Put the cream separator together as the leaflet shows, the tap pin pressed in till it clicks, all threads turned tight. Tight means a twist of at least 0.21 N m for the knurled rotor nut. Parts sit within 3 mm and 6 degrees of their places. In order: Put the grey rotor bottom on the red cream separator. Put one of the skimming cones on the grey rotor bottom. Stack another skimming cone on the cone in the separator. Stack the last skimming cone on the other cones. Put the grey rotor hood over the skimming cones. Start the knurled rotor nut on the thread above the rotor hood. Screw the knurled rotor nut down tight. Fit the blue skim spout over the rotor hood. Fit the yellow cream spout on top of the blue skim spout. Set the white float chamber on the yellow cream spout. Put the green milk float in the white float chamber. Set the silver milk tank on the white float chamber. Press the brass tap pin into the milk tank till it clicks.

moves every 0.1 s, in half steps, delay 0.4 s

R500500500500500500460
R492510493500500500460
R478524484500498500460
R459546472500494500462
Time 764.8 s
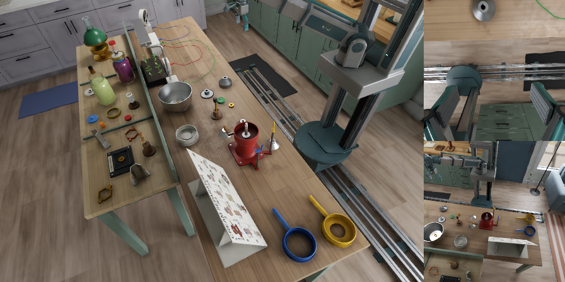C550 R527682610500600500464500593096e550634603

R443564462500492500500
R433578453500492500500
R426584448500492500500
R423586445500490500500
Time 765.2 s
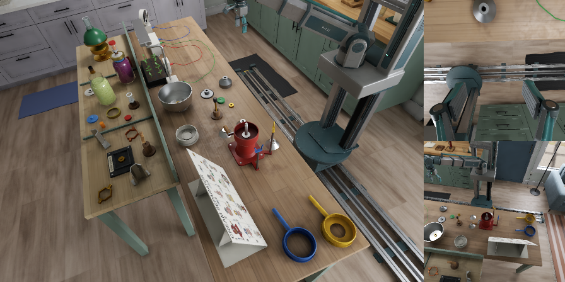C550 R525684608500600500463500593071e548636602

R423586447500490500500
R423586447499490502500
R423586445499492502500
R425588446499492502500
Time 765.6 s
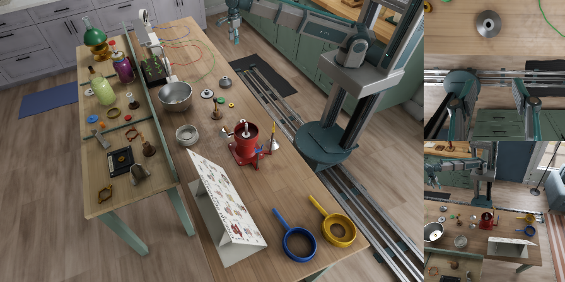C550 R514698600501600500458500591052e538646596

R423588445500490500500
R425588448500490500500
R423586447499490502500
R423586447499490502500
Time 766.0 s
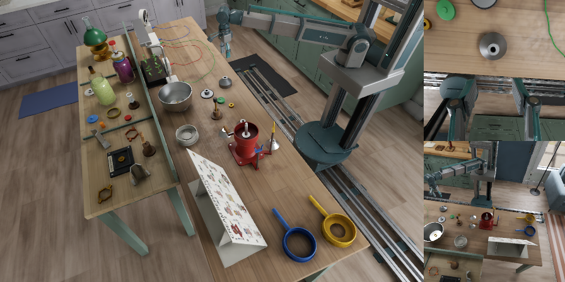C550 R500713591500600500453500588052e526659588

R423586445499490502500
R425586448500492500500
R428582449500492500500
R437572456500492500500
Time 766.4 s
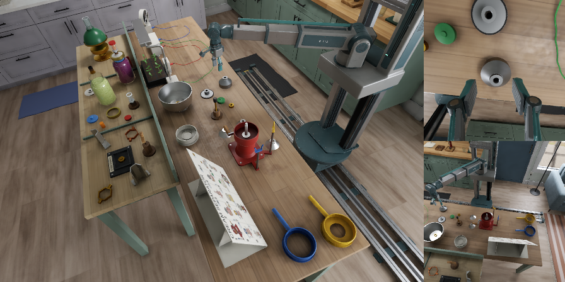C550 R486729581500600500448500585052e513673580

R449558464
R466538476499496502500
hold
hold
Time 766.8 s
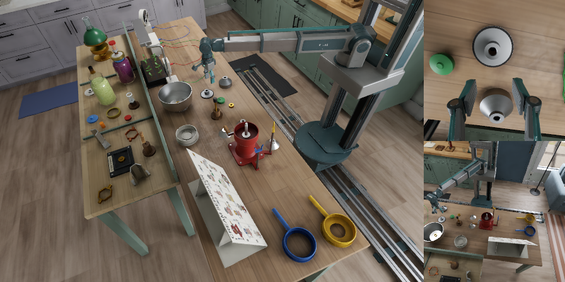C550 R475742573500600500444500583052e499686572

R500500500
hold
hold
R500508500
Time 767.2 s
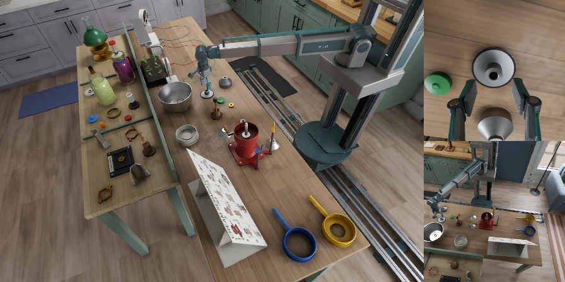C550 R467750568500600500441500581052e493693567

R500522500
R501538498
R501548498
R501548498
R500540500
R500528500
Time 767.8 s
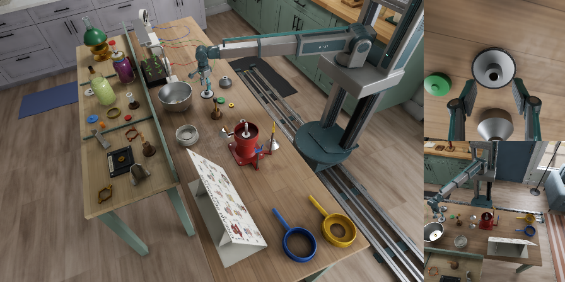C550 R467752568500600500441500581052e493694567

hold
hold
R500500500498500499460
R500500500498500499460
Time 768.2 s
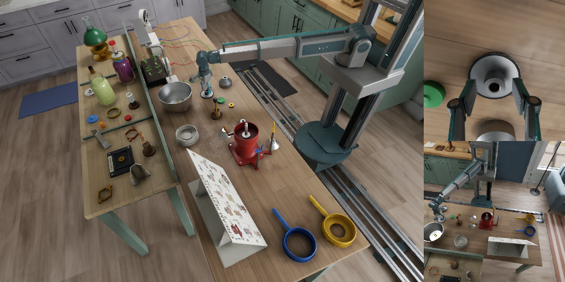C550 R467759568500600500441500581052e493701567

R500500500500500500460
R500500500500500500460
R500500500500500500467
hold
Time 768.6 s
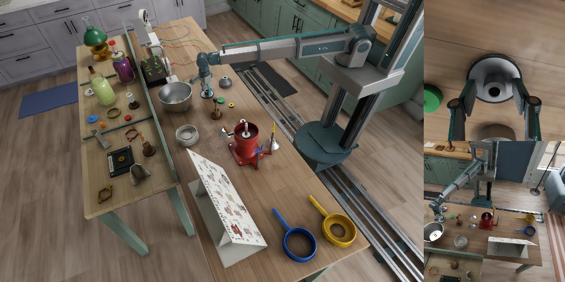C550 R468761568500600500441500581051e493703567

hold
hold
R501474498
R502448494
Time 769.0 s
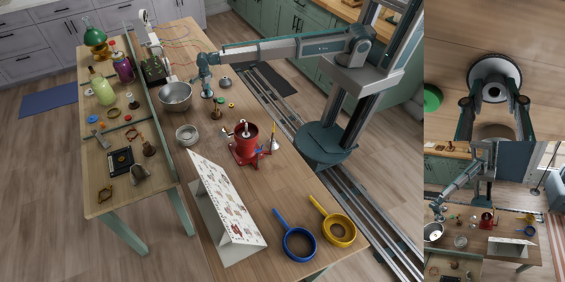C550 R467761568500600500441500581031e493703568

R508412482
R516394465
R526388441
R534394423
R540406410
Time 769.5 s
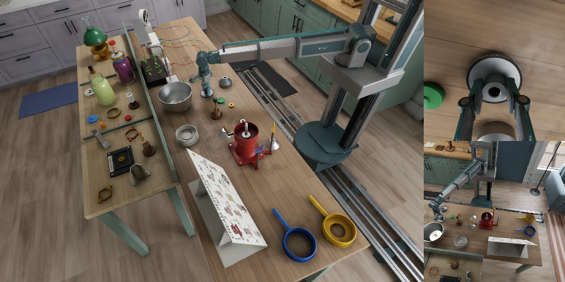C550 R467758567500600500441500581031e493700567

R543416401
R547426395
R549434390
R550440386
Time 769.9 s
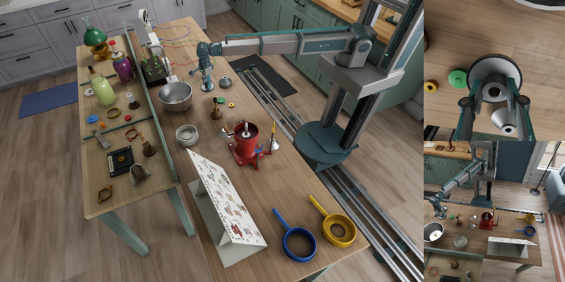C550 R471740559500600500441500581031e497683560

R551444384
R551448384
R551452382
R551454382
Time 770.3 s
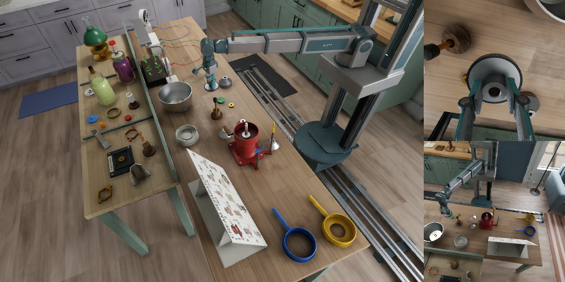C550 R479726541500600500441500581031e504671544

R552458380
R552460380
R553460378
R555460379
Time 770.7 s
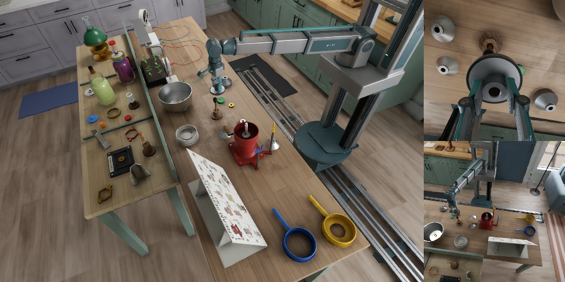C550 R487718523500600500441500581031e513663526

R555462379
R553464378
R553468376
R553472376
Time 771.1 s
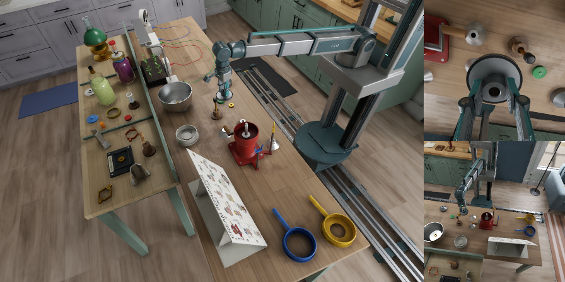C550 R498709499500600500442500581031e521657507

R555478377
R555486379
R551498384
R541516408
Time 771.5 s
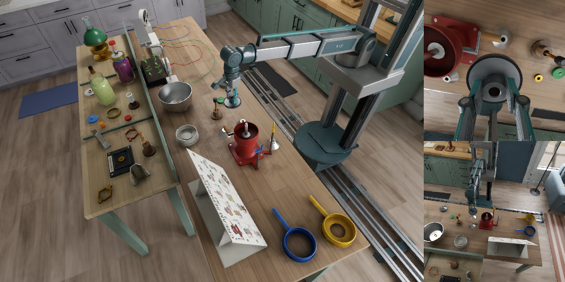C550 R507703477500600500442500581031e529652488

R527530437
R514526471
hold
hold
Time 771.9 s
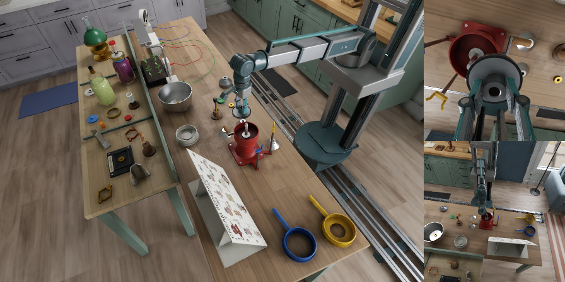C550 R517700456500600500441500581031e537649469

R500498500
hold
R500502500
R500516500
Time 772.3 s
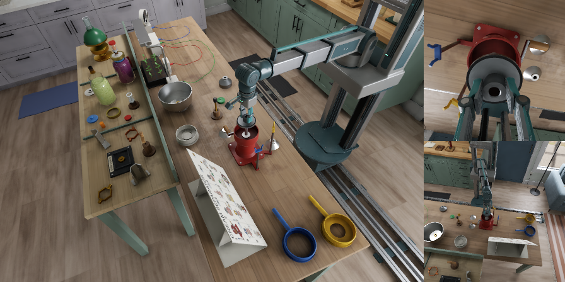C550 R520705448500600500441500581031e540653462

R500534500
R501550498
R501558498
R500560500
R500560500
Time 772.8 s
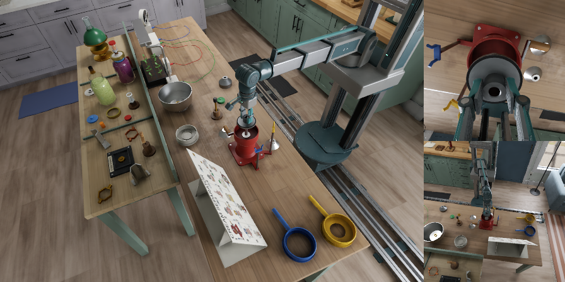C550 R520706448500600500441500581031e540654462

R499558502
R500556500
R500544500
R500534500500500500513
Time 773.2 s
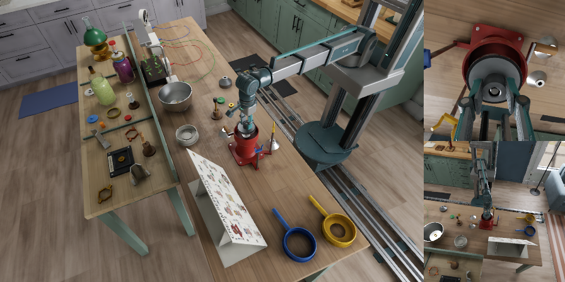C550 R520717447500600500441500581031e540662462

hold
hold
hold
hold
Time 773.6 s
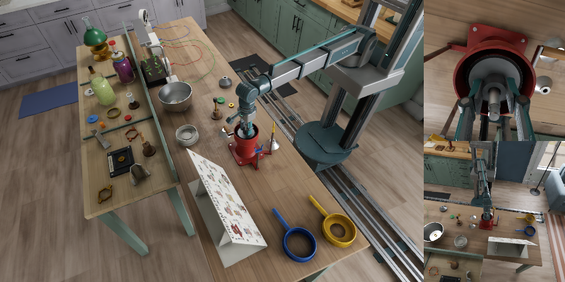C550 R520726447500600500441500581031e540671462

hold
hold
hold
R500478500
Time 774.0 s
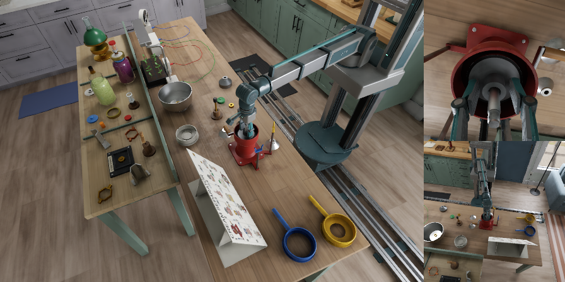C550 R520727447500600500441500581044e540673463

R502452501500498500508
R502424501
R509412503499496502500
R534418511497488503500
R566428522493482502500
R599448531492478504500
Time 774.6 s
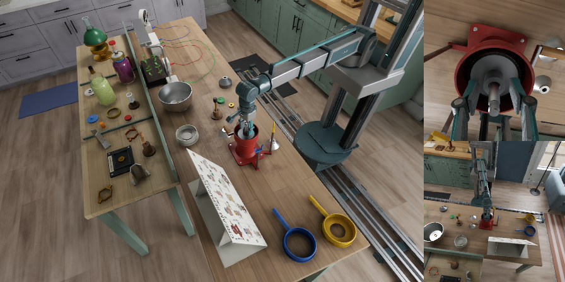C550 R520723447500600500441500581044e540670463

R617466536492476506500
R622496538492474506500
R618524539490472505500
R599562533489470507500
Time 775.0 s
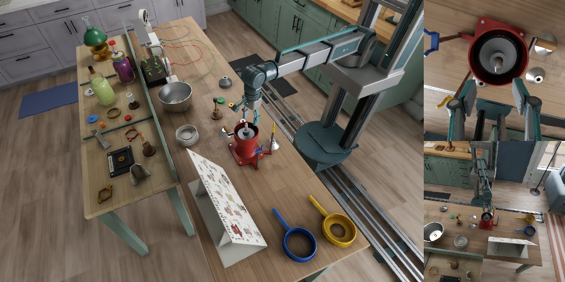C550 R527708450499600497435501576052e546658465

R577594523489470507500
R550618514491472508500
R528628509491474508500
R513630504493476508500
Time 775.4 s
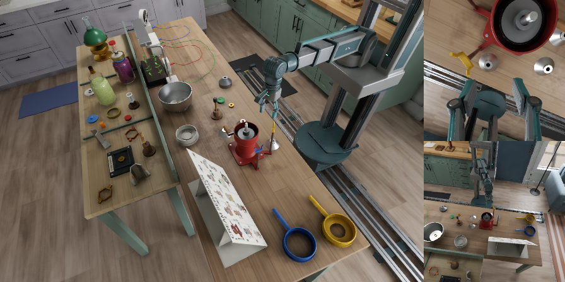C550 R548708456496599491424503565052e567656476

R506624502494478506500
R500604500496482507500
R500580500496486505500
R500546500
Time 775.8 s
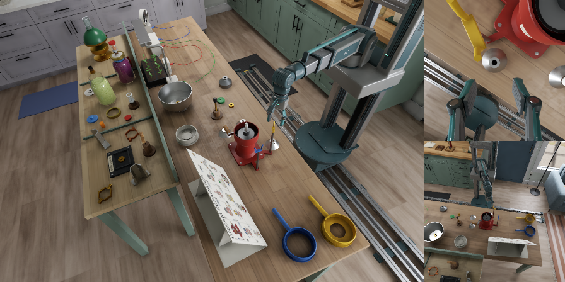C550 R557729459493598484414502550052e580673483

R500522500
hold
R500500500
hold
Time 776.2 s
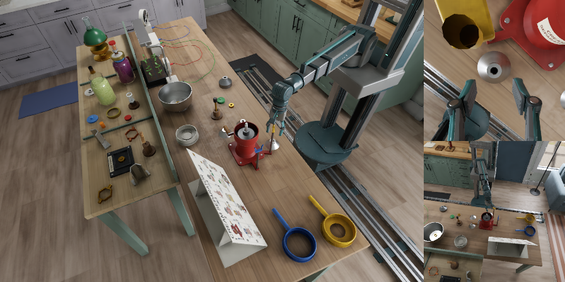C550 R557747459491598481409500541052e582690486

R500502500
R499514497
R497528495
R497540491
R497546491
R497542491
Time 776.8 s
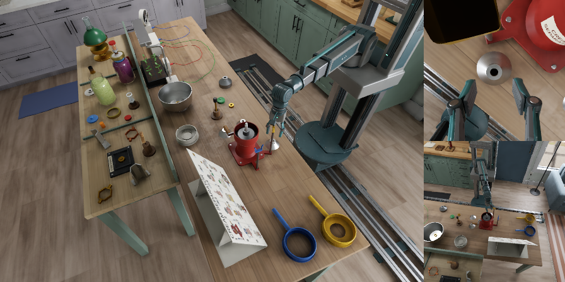C550 R557748459491598480409500540052e582692486

R498536493
R499522496
hold
hold
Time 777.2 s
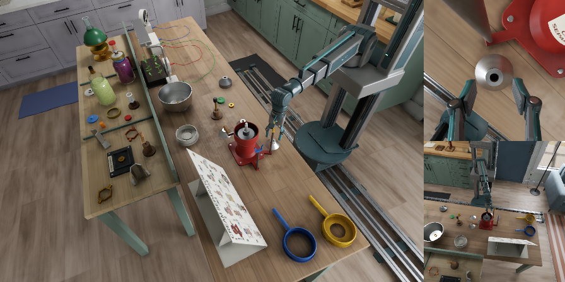C550 R557754458491598480409500540052e581697485

R499500502498500499460
R499500502500500500460
R500500500500500500460
R500500500500500500460
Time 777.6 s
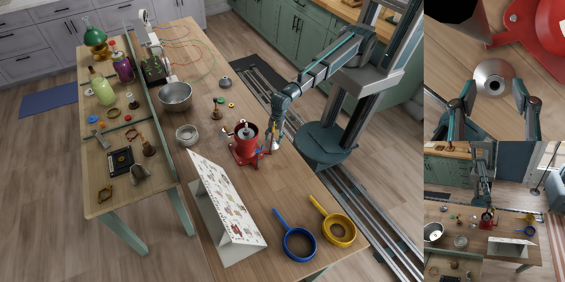C550 R557759457491598480409500540052e581701484

R500500500500500500460
hold
hold
hold
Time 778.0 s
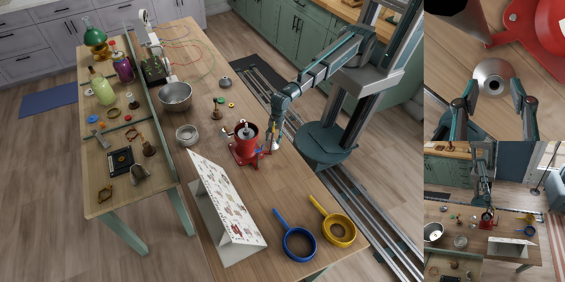C550 R556759457491598480409500540046e581701484

R499480504
R497456509
R492424518
R488402530
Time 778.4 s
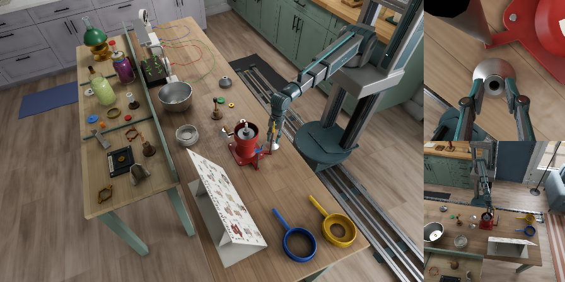C550 R556759457491598480409500540031e581701484

R486384537
R484376543
R480372542
R477372539
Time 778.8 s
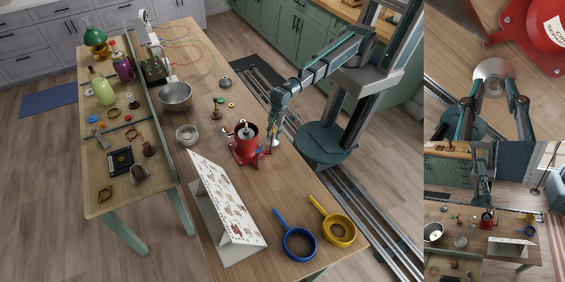C550 R556750459491598480409500540031e580696486

R468370532
R460372520
R444382498
R428396474
